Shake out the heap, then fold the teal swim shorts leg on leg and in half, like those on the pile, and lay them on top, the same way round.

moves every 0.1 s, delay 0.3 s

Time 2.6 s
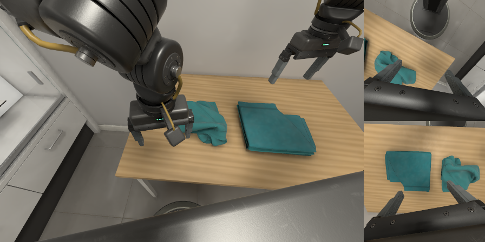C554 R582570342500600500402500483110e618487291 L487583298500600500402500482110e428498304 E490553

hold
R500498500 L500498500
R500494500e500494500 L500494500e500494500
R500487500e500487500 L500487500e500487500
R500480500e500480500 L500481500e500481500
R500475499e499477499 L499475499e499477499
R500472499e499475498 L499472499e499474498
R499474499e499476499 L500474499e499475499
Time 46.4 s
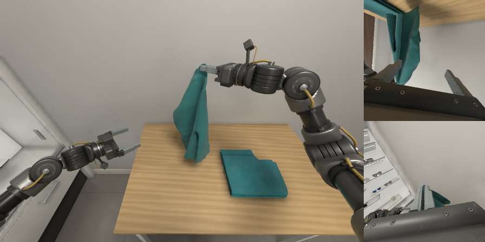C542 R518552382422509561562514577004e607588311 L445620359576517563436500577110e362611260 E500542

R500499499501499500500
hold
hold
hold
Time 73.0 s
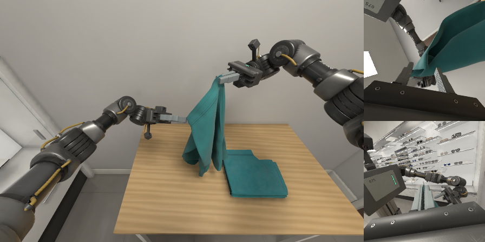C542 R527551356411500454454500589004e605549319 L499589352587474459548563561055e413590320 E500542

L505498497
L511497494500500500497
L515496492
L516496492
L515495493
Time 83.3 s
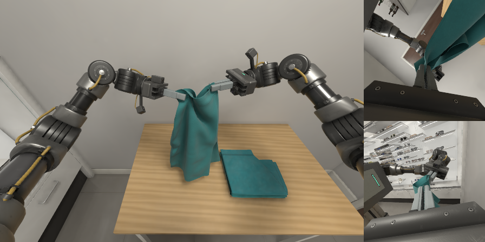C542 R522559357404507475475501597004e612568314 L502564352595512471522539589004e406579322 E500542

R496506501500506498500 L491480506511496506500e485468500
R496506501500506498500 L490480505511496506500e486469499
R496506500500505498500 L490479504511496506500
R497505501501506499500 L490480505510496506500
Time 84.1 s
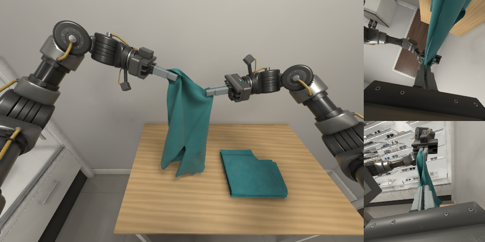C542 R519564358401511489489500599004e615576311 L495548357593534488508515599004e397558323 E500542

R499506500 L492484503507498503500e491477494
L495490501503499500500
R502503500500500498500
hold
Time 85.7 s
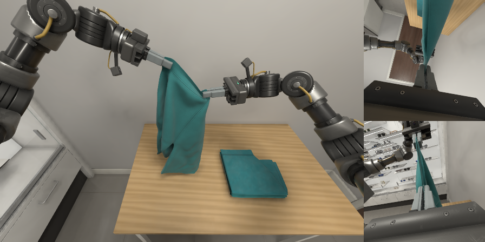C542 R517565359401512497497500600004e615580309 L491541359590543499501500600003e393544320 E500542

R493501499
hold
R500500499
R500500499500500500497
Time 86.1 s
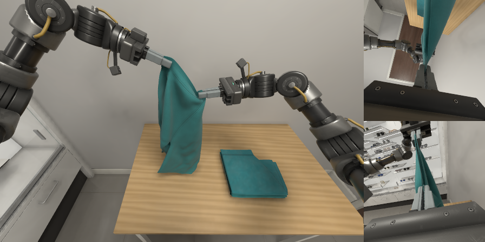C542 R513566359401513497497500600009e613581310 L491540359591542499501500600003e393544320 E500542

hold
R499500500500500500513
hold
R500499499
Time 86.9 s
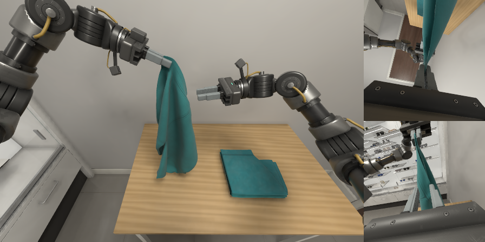C542 R512566359401513497497500600027e613581310 L491540359591542499501500600003e393544320 E500542

hold
R502499499500500500503
R513498499
R526497499501500500504
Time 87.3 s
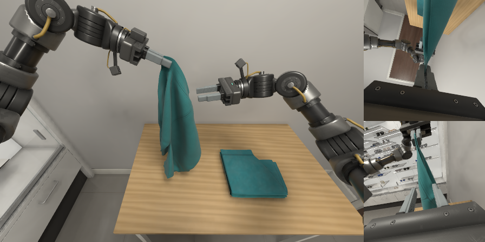C542 R512566359401513497497500600040e613581310 L491540359591542499501500600003e393544320 E500542

R534496500
R535495499500500500503
R534495499
R531495500
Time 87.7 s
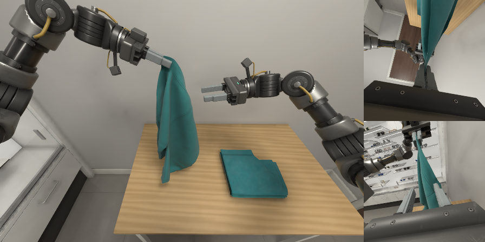C542 R519566359401514497497500600047e616580308 L491540359591542499501500600003e393544320 E500542

R520497500
R508498500
hold
hold
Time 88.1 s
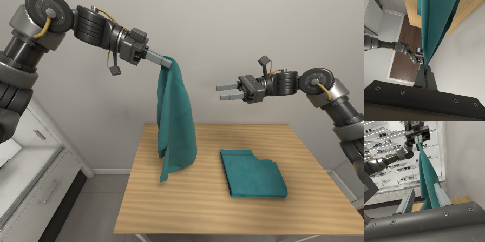C542 R532564359401514497497500600050e623576304 L491540359591542499501500600003e393544320 E500542

hold
R500500499
hold
R501500499
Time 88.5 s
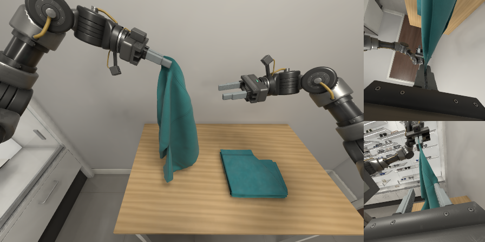C542 R532564359401514497497500600050e624576303 L491540359591542499501500600003e393544320 E500542

hold
hold
hold
hold
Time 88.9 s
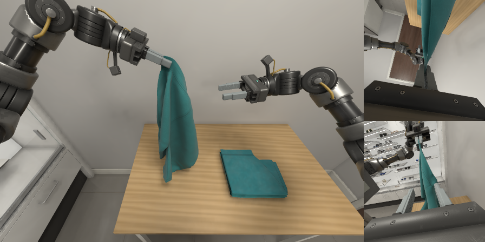C542 R533564359401514497497500600050e624576303 L491540359591542499501500600003e393544320 E500542

hold
hold
hold
hold
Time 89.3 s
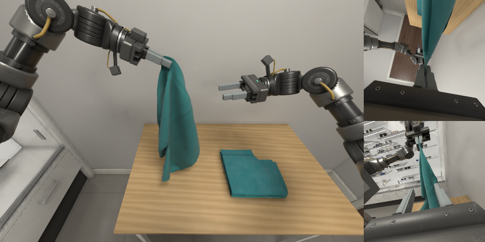C542 R533564359401514497497500600050e624576303 L491540359591542499501500600003e393544320 E500542

hold
hold
hold
hold
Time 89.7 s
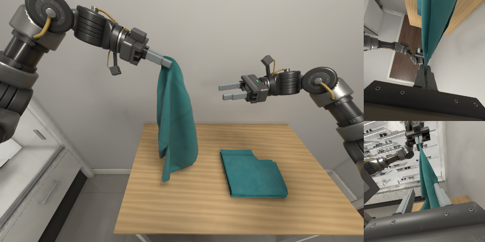C542 R533564359401514497497500600050e624576303 L491540359591542499501500600003e393544320 E500542

hold
hold
hold
hold
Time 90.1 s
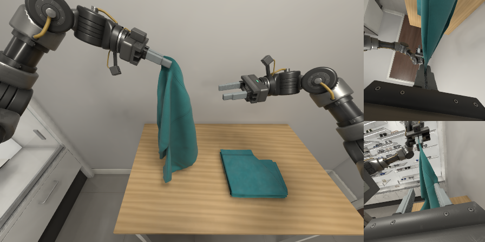C542 R533564359401514497497500600050e624576303 L491540359591542499501500600003e393544320 E500542

hold
hold
hold
hold
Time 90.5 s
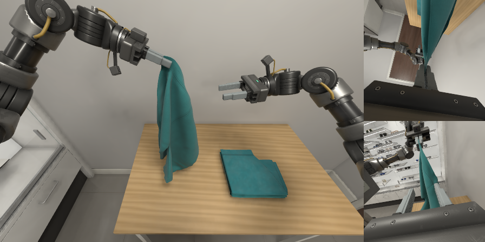C542 R533564359401514497497500600050e624576303 L491540359591542499501500600003e393544320 E500542

hold
hold
hold
hold
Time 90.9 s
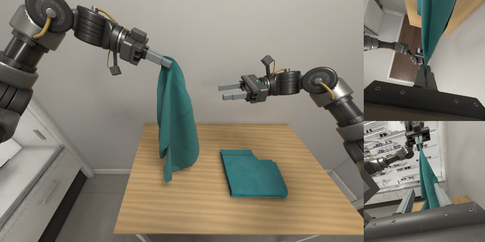C542 R533564359401514497497500600050e624576303 L491540359591542499501500600003e393544320 E500542

hold
hold
hold
hold
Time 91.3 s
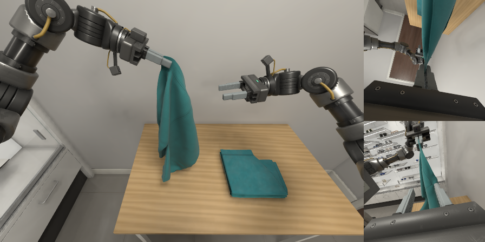C542 R533564359401514497497500600050e624576303 L491540359591542499501500600003e393544320 E500542

hold
hold
R502505500492500500520 L500499497500502500500
R504510501485501499500 L501499496500504499500
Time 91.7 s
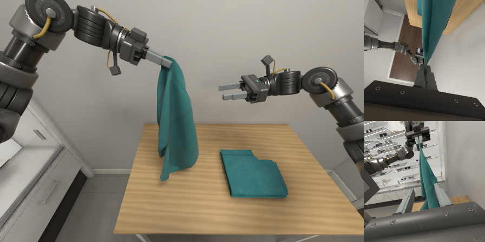C542 R533564359401514497497500600050e624576303 L491540359591542499501500600003e393544320 E500542

R505513502480502499500 L501499495500505499500
R505513502479502499500 L501500495500505499500
R505513501479501500500 L501499495500505499500
R505513501479501500500 L501499495500505499500
R504512501480501499500 L500499495500505499500
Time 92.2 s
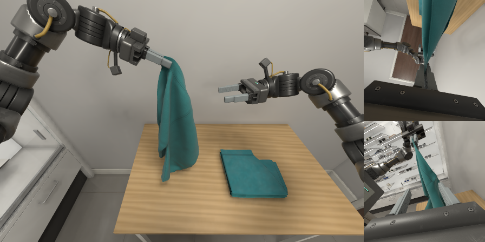C542 R534567359401514496498516599070e624577303 L491540358591542495505500600003e394544321 E500542

R505512502480501499500 L500499495500505499500
R504512502480501499500 L501499495499505499500
R504513501479501499500 L501498495500505499500e502494500
R505512501479501499500 L501498495500505499500e500493499
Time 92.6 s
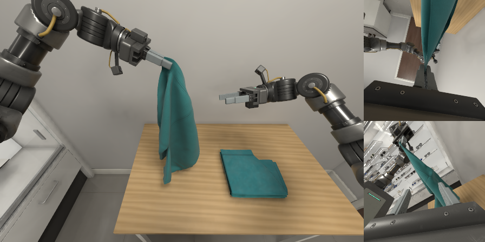C542 R536572360401512494500541591070e623579303 L491540357591541490511500599003e395543321 E500542

R505512501479501499500 L500498495500505499500e500493499
R505512501480501498500 L500499495499505499500e502495500
R504513502480500498500 L500499495500505499500e502495500
R505513502480500498500e499495502 L500500496500505499500
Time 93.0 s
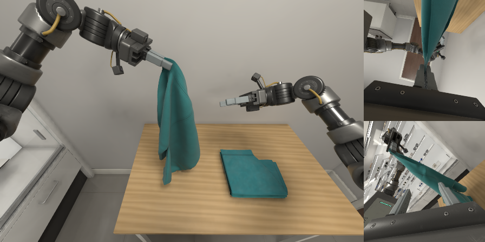C542 R537577360401512492501565576070e621580304 L492540355590540483518501598003e396541321 E500542

R505513502479501498500e502495500 L500499496500505499500
R505512501480501498500e502496500 L501499495499505499500
R505512501480501498500e500497502 L501498494500506499500
R505512501480500498500e498495502 L501499494500505499500
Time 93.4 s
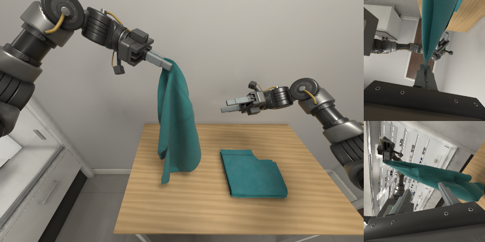C542 R539582361401511490503583555070e620580305 L492539353589539477524501597003e396539321 E500542

R505512501480500498500e497495503 L500500495500505499500
R504512502480500498500e497494503 L500499496500505499500
R504513502479501498500e497497504 L500499496500505499500
R505513502479501497500e496496504 L501499495500505499500
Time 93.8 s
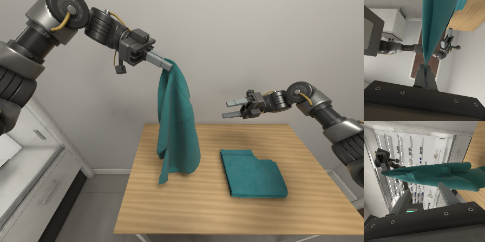C542 R542587362401510487506596526070e620578306 L492539351588538470532501595003e398537322 E500542

R505512501480500497500e495494504 L501499494499505499500
R505512501480500497500e495493506 L501499495499505499500e502492499
R505513501480500497500e495494505 L500499496500505499500
R504512502480500497500e494493506 L499499495500505499500
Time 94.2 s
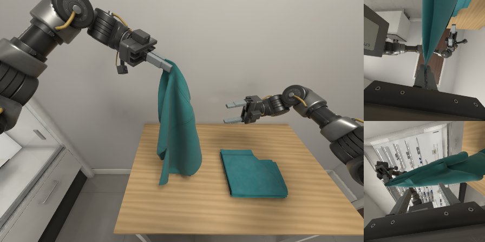C542 R544592363401508486509600498070e619577307 L492539350586537464538500592003e400536322 E500542

R504512501480500497500 L500499495500505498500
R505512501480500497500 L500499495500505499500
R505513501479500497500 L500499496500505499500
R505512502480500497500 L500499495499505499500
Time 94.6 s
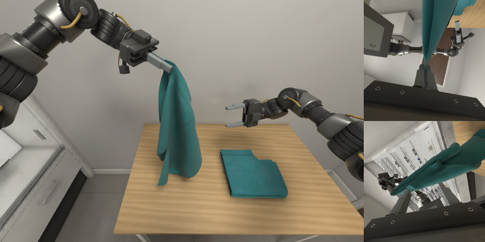C542 R546597364402508483512595471070e617574309 L492539348583536458545500589003e401533322 E500542

R505512502480500496500 L500499495499505499500
R504512502480500496500 L500499497500504499500
R504512501480500496500
R504513501480500497500
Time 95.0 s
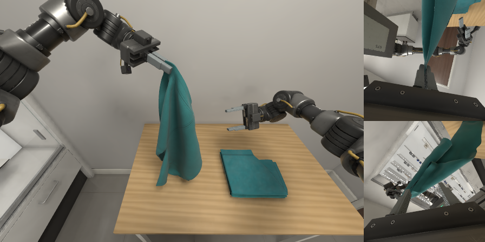C542 R548602364402506481516583446070e613572313 L492539346581534453550500586003e403531322 E500542

R505513502479500496500
R504513502479499496500
R505512501480499496500
R504512501480499496500
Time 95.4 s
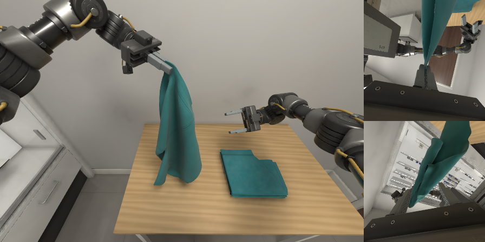C542 R549607365402506480519564425070e608571316 L492539346580534450554500584003e405529322 E500542

R505513501480500496500 L500499499
R505513501480500496500e493510501
R505513502480500496500e498511499
R505512502480499496500e498512498
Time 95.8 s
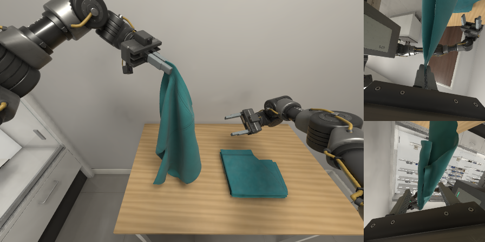C542 R552612366403505477523539411070e602572318 L492539346580534450553500585003e405529322 E500542

R504512501481499496500e496512499
R503508501487500497500e497508499
hold
hold
